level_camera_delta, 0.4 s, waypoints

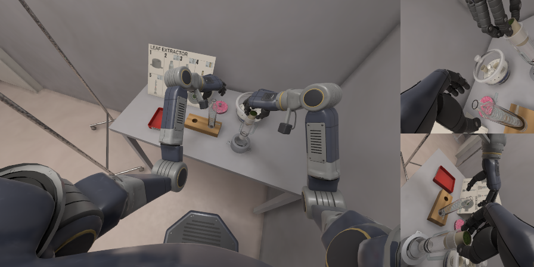R 204 444 394, 5 95 30, -84 -13 53, 25, tips 14 23 125, 21 62 127, 4 64 126, -12 55 122, -28 57 109. L 61 459 505, 11 94 32, -86 26 -45, 61, tips 15 -9 125, 21 -85 126, 4 -84 126, -12 -84 121, -27 -84 111. Base. Camera 705, 0 83 56, 100 0 0

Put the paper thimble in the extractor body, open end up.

R500497500500500500514t500492500i500512499m500510500r500513500l501510500 L501556500499499500488t500495500i500507500m500507500r500507500l499503498 B500500500
